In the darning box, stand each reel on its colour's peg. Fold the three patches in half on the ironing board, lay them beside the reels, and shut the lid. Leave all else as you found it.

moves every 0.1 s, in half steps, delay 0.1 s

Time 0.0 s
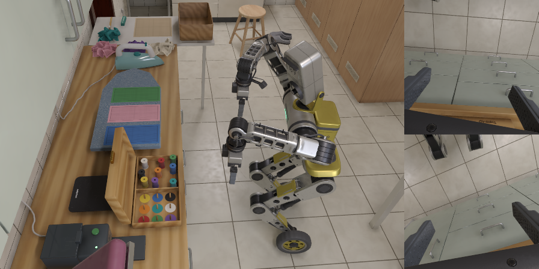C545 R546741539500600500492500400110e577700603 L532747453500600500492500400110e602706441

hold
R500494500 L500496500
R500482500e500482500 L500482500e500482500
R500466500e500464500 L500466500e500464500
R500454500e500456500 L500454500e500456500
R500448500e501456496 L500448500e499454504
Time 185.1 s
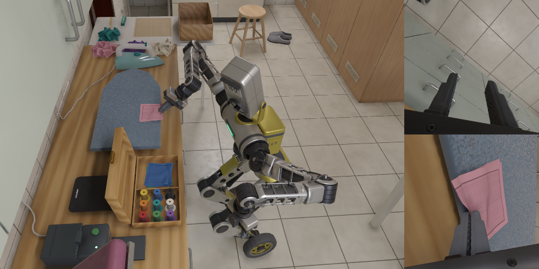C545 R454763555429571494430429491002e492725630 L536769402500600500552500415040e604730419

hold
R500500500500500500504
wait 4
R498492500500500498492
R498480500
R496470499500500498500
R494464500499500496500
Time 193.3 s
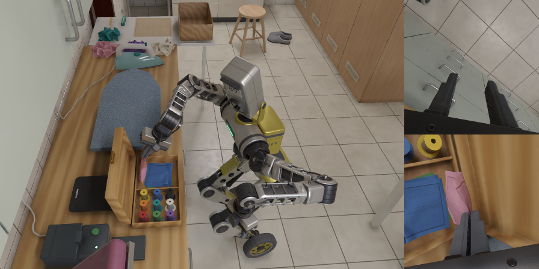C545 R445750472449586496415449490002e489716543 L536769402500600500552500415040e604730419

R500520500500500502500
R508516500
R516512502500500502500
R520510501499500504500e506486508
R522510501
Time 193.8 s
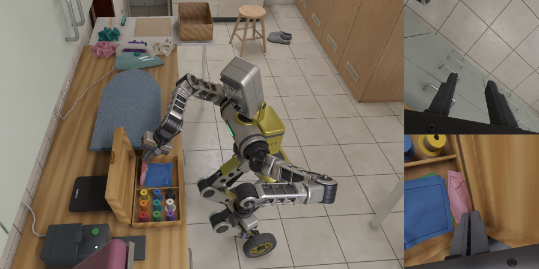C545 R446755472448585496415448490002e488716545 L536769402500600500552500415040e604730419

R522512501501500502500
R520514501501500502500
R520514501499500504500
R520514501
R518516502500500502500
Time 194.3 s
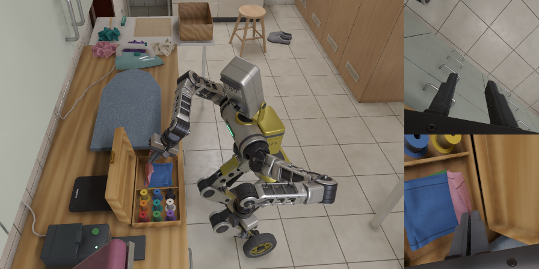C545 R452758472445583496417444490002e489714547 L536769402500600500552500415040e604730419

R518516500501500502500
R518516500501500504500
R520516501
R518516502500500502500
R518516500500500502500
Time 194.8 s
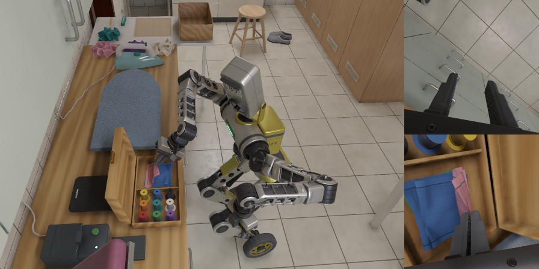C545 R457763473442581496419442490002e490712547 L536769402500600500552500415040e604730419

R518518500500500502500
R518518500500500502500
R516518502500500502500
R516518502
R518518500501500502500
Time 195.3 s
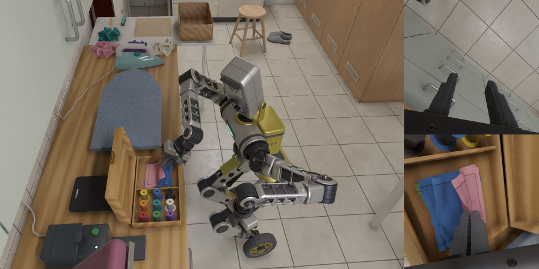C545 R462768473440580495420440491002e491712547 L536769402500600500552500415040e604730419

R518518500
R516516500500500502500
R512512501
R508510502
R504506501
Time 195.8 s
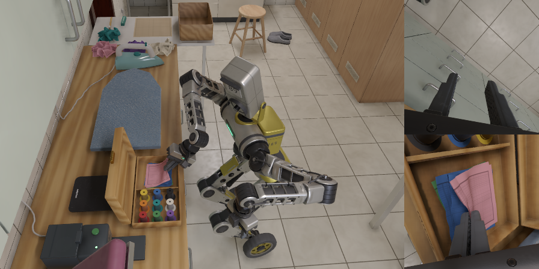C545 R467772473439579495421439491002e492712546 L536769402500600500552500415040e604730419

R502504500
hold
hold
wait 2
R500500500500500502500
hold
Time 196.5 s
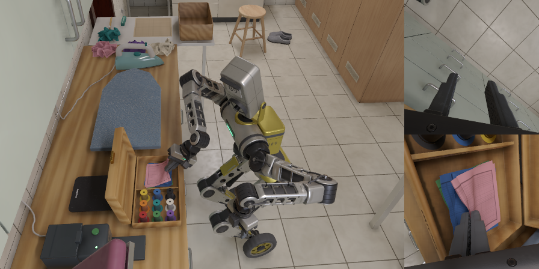C545 R467773474439579495421439491002e492712546 L536769402500600500552500415040e604730419

hold
hold
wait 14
R500500500500500500520
hold
hold
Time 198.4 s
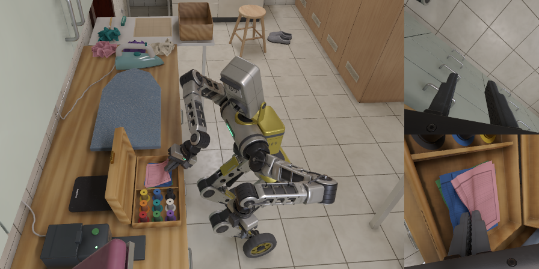C545 R467773474438579495422438491016e492712546 L536769402500600500552500415040e604730419

hold
hold
hold
R504496499
R508492500
R514488501
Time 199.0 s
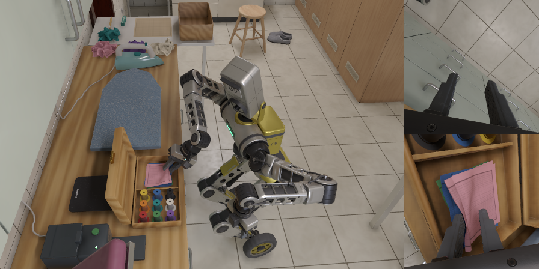C545 R467773474438579495422438491022e492712546 L536769402500600500552500415040e604730419

R516486502
R518482500
R518482500
R516480500
R514478501
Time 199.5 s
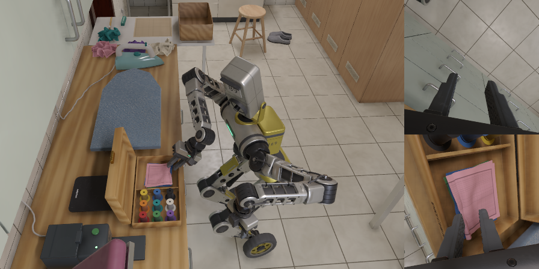C545 R472768474438579495422438491022e494710546 L536769402500600500552500415040e604730419

R512476501
R510476500
R508480500
R508482502
R506486500
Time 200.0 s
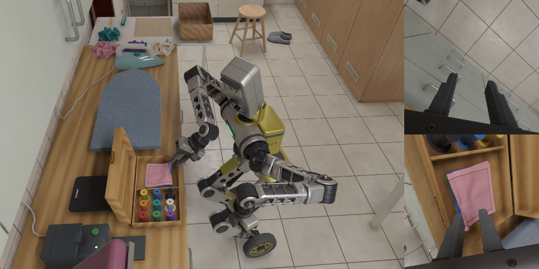C545 R475762474438579495422438491022e496707547 L536769402500600500552500415040e604730419

R504490499
hold
hold
hold
R500498500e504494499 L500496500
R500486500e504482499 L500486500e500486500
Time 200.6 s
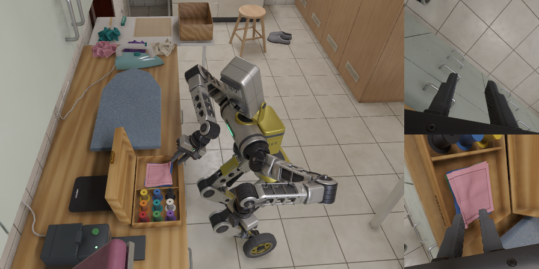C545 R476760474438579495422438491022e497707547 L536769402500600500552500415040e604730419

R500470500e502470500 L500472500e500472500
R500458500e502460500 L500458500e500462500
R500448500e502456500 L500448500e498456500
R500448500e502456500 L500450500e498454500
R500456500e500458500 L500458500e500458500
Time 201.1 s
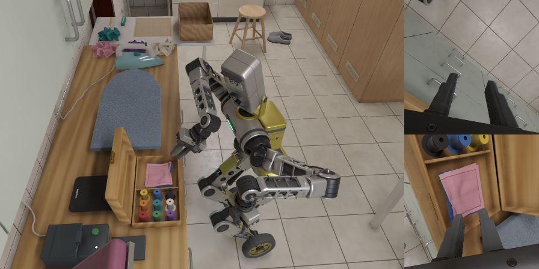C545 R476750474438579495422438491022e498698547 L536758402500600500552500415040e604722419

R500460500e500460500 L500458500e500458500
R500462500e500460500 L500460500e500460500
R500460502e500460500 L500460500e500460500
R500462500e500460500 L500462500e500460500
R500460500e500460500 L500462500e500460500
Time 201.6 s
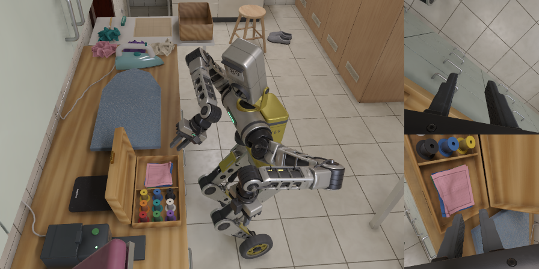C545 R476738474438579495422438491022e498687547 L536747402500600500552500415040e604710419

R500466500e499462498 L500466500e502462500
R500476500e497466497 L500476500e502468499
hold
hold
hold
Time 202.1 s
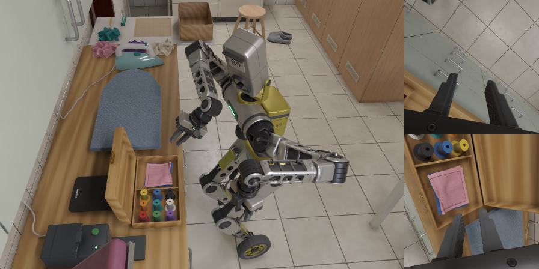C545 R476732474438579495422438491022e498678547 L536741402500600500552500415040e604702419

hold
hold
B500500502
B500500512
B500500527
L502500499 B500500544
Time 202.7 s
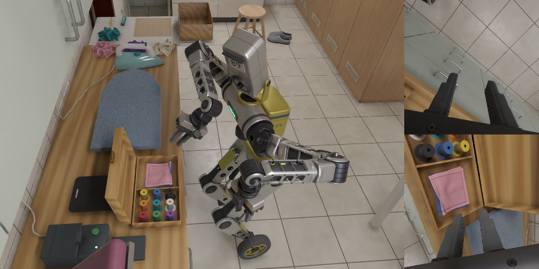C545 R477732473439579494422438490022e497678546 L538741401500600500553500415040e606702419

R500500498 B500500557
B500500564
R502500499 L502500500 B500500566
B500500563
B500500556
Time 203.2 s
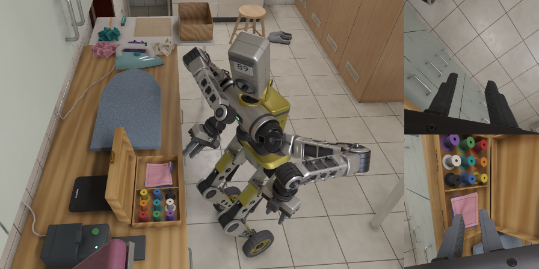C545 R491732456441579482426438474022e496678532 L566741399500600500570500428040e629702431

B500500543
R498500501 B500500527
L498500500
R496500501 L496500499
hold
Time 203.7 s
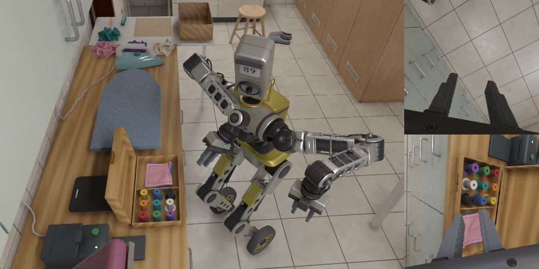C545 R502732447444579474430438464022e496678523 L584741401499600500579500439040e642702441

R500500500
hold
hold
hold
R489498501504496501540
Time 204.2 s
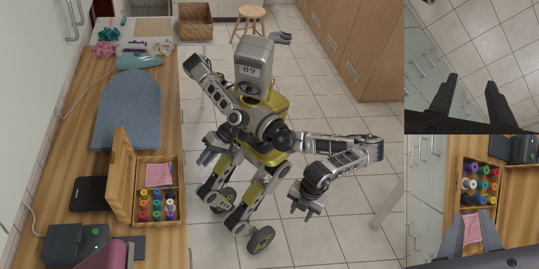C545 R502732447444579474430438464022e496678523 L583741401500600500579500438040e641702441

R479496501510490502540
R468492502514486503536
R460490504518484502500
R453488505522480503500
R450488504521478505500
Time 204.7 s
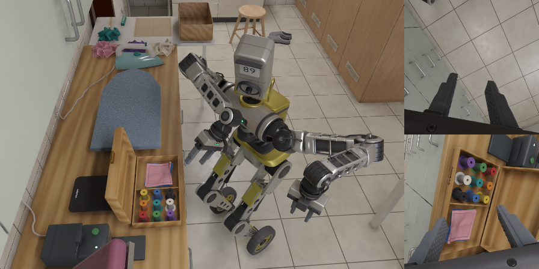C545 R494730448445580477437442449069e492679524 L583741401500600500579500438040e641702441

R450488504521478505500
R449486506523478506500
R449486506523478506500
R450488504521478505500
R450488504521478505500
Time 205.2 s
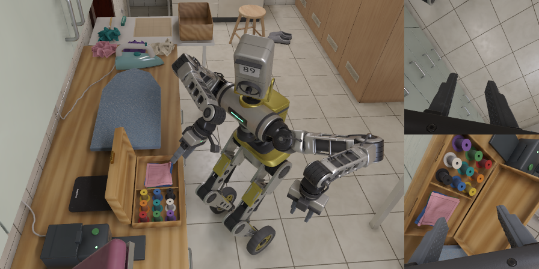C545 R480727449445582482453452426069e486681526 L583741401500600500579500438040e641702441

R447486505524478504500
R448486503524478504500
R450486504521478505500
R450486504521478505500
R449486506523478506500
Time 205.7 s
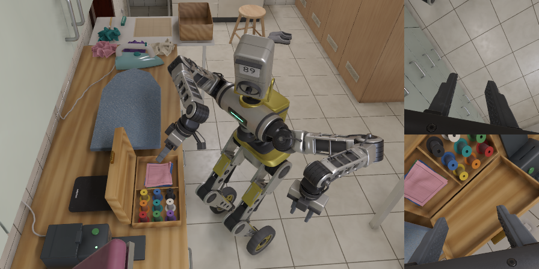C545 R466723450445583488472468409069e482684527 L583741401500600500579500438040e641702441

R449488506523478506500
R448486503521478505500
R448486503521478505500
R448488503521478505500
R446490503519480505500
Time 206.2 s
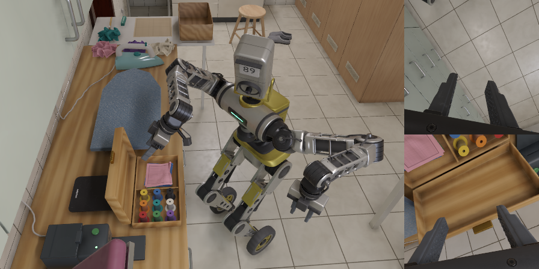C545 R452720451443582493494488401069e480686526 L583741401500600500579500438040e641702441

R440496501516484504500
R434502500510490502500
R432506499506494501500
R438508499504494501500
R449506499504494501500
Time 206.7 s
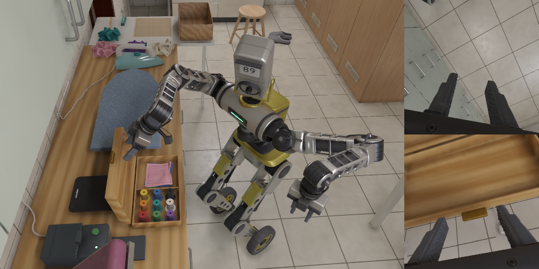C545 R435720451442581496505498400069e477691523 L583741401500600500579500438040e641702441

R461504499
R476504498
R488502499
hold
hold
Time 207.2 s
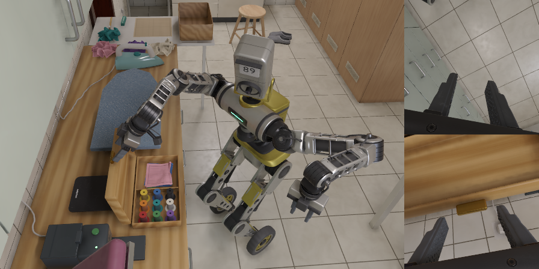C545 R427721451441581496507500400069e476695521 L583741401500600500579500438040e641702441

hold
R496504499
R492510500
R488516499
R484520498
R484520498
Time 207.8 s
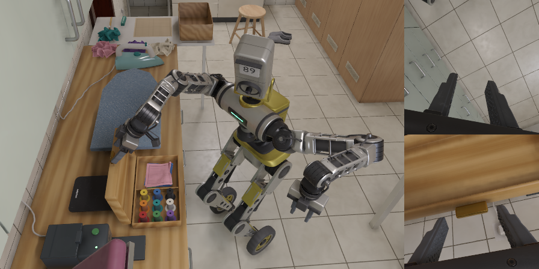C545 R425723450441581496507500400069e476696521 L583741401500600500579500438040e641702441

R484520500
R488516499
R492510498
hold
hold
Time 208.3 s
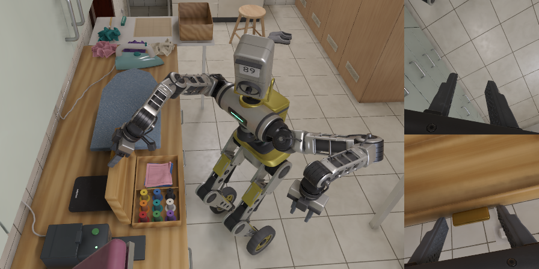C545 R422727450441581496507500400069e474698520 L583741401500600500579500438040e641702441

R500500500
hold
R500500500500498500497
hold
R500500500500500500497
hold
R500500500500500500497
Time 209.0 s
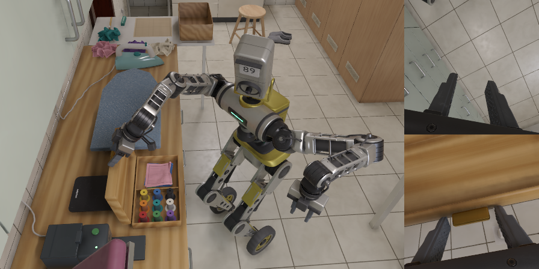C545 R422727450441581495508500400063e474698520 L583741401500600500579500438040e641702441

hold
R500500500500500500497
hold
R500500500500500500497
hold
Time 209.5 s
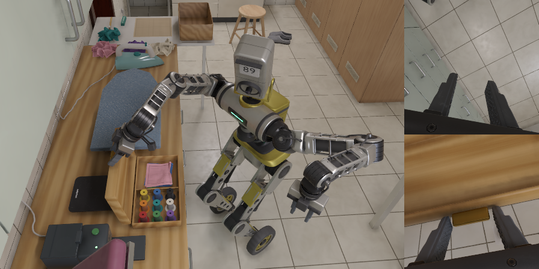C545 R422727450441581495508500400057e474698520 L583741401500600500579500438040e641702441

R500500500500500500497
hold
R500500500500500500497
hold
R500500500500500500497
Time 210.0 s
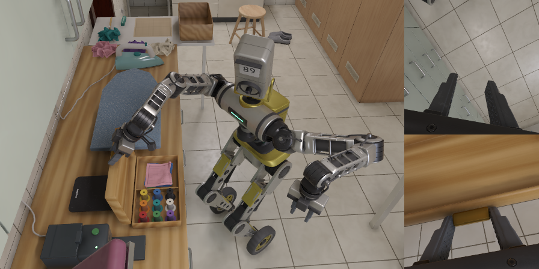C545 R422727450441581495508500400050e474698520 L583741401500600500579500438040e641702441

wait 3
R506498500
R512496501
R520496501500500502500
R527494500
R529494501500500502500
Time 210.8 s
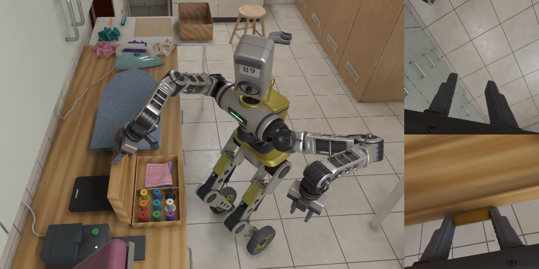C545 R424727450440580495508500400050e474697522 L583741401500600500579500438040e641702441

R531496501500500502500
R531496501500500502500
R531496501500500502500
R531498501
R532498502500500502500
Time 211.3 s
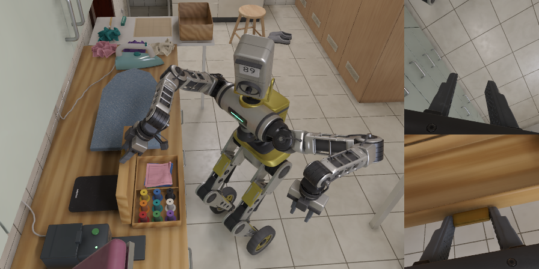C545 R432726451438578495508500400050e474693524 L583741401500600500579500438040e641702441

R532500502
R531500501500500502500
R531502501500500502500
R531504501500500502500e512486503
R531504501500500502500e512486503
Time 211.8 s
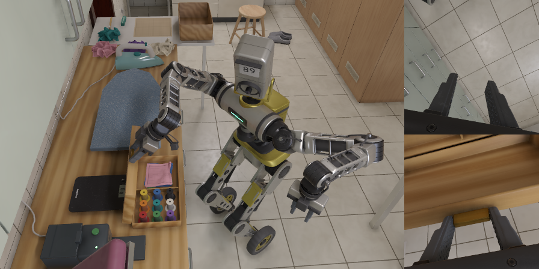C545 R441726452436577495508500400050e475690526 L583741401500600500579500438040e641702441

R531506501500500502500
R531506501500500502500
R531508501500500502500
R529508501500500502500
R529510501500500502500
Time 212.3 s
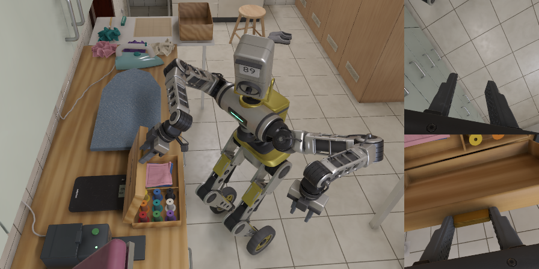C545 R449727452434575495508500400050e478687527 L583741401500600500579500438040e641702441

R529510501500500502500
R529512501500500502500
R527512500500500502500
R527514500500500502500
R527514500500500502500
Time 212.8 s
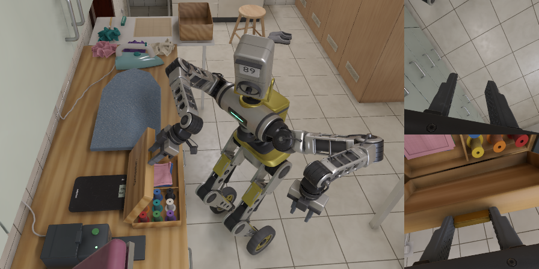C545 R456730453432573495508500400050e479686526 L583741401500600500579500438040e641702441

R527516500500500502500
R526516502500500502500
R524518502500500502500
R522518501500500502500
R522520501500500502500
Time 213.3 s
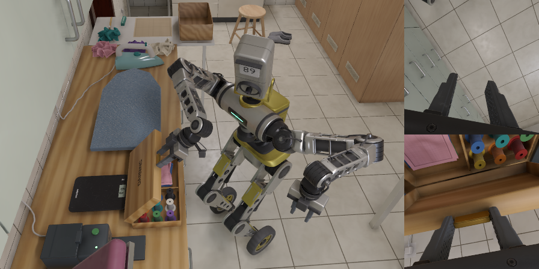C545 R463734453430571495508500400050e481686525 L583741401500600500579500438040e641702441

R520518501500500502500
R516516500
R510512500500500502500
R508508500
hold
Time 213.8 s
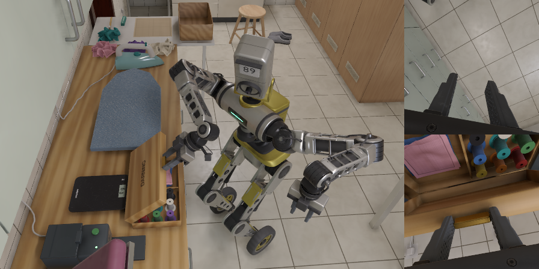C545 R468738454428570494508500400050e483686523 L583741401500600500579500438040e641702441

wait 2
R502504500
R506508500
R510512500500500500500
R514516501500500502500
R516518502
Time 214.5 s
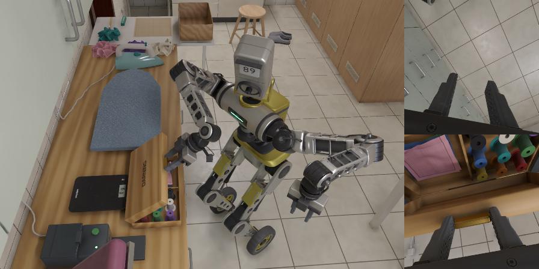C545 R470740454428570494508500400050e484686523 L583741401500600500579500438040e641702441

R516520502500500502500
R514520501500500502500
R514520501500500502500
R514522501500500502500
R514522501500500502500
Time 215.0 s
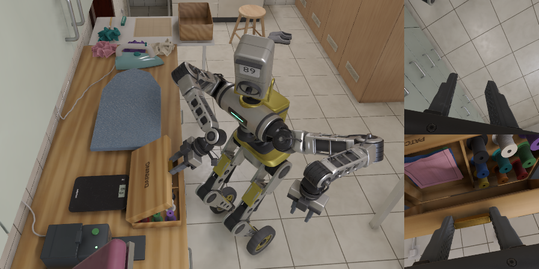C545 R474745454427568494508500400050e486687520 L583741401500600500579500438040e641702441

R512522501500500502500
R512522501
R512522501500500502500
R510524500
R510524500500500502500
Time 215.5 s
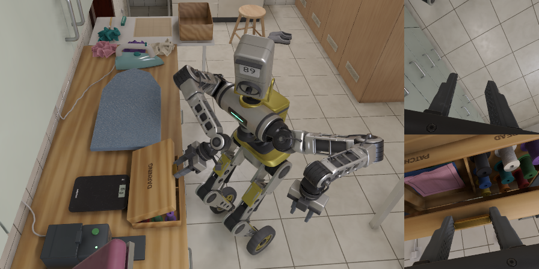C545 R478750455425566494508500400050e488689517 L583741401500600500579500438040e641702441

R510524500
R508524500500500502500
R508524500500500502500
R506524500500500502500
R506524500500500502500
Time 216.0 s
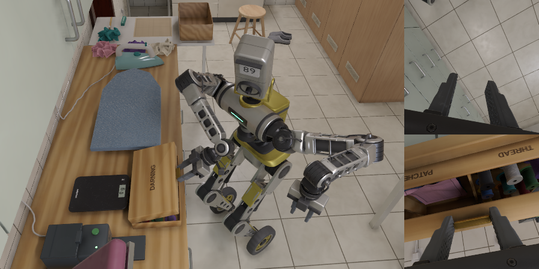C545 R481757455424564494508500400050e489691514 L583741401500600500579500438040e641702441

R506524500
R506526500500500502500
R504526501
R504526501500500502500e497518489
R502522500e492522490
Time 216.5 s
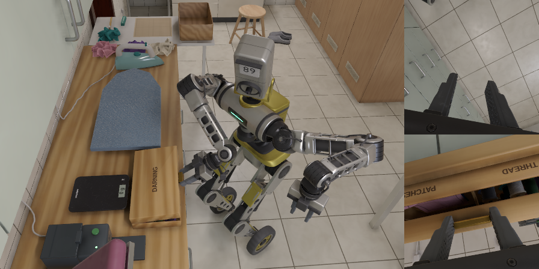C545 R483763455422562494508500400050e491694511 L583741401500600500579500438040e641702441

R502518500e492520492
R500512500500500502500e495512495
R500510500
hold
hold
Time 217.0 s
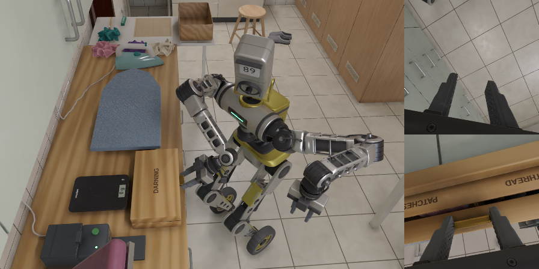C545 R484768455421561494508500400050e490699509 L583741401500600500579500438040e641702441

R498500500
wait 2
R498502500
R498506500
R498508500
R498506500
R498504500
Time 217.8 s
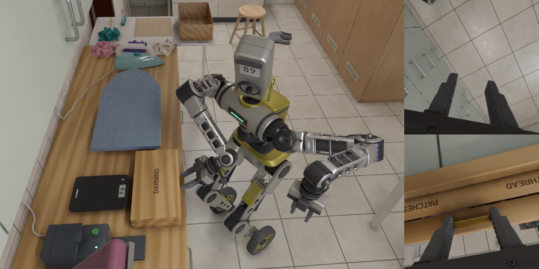C545 R484769455421561494508500400050e490699509 L583741401500600500579500438040e641702441

hold
hold
hold
R496502499500500500530
hold
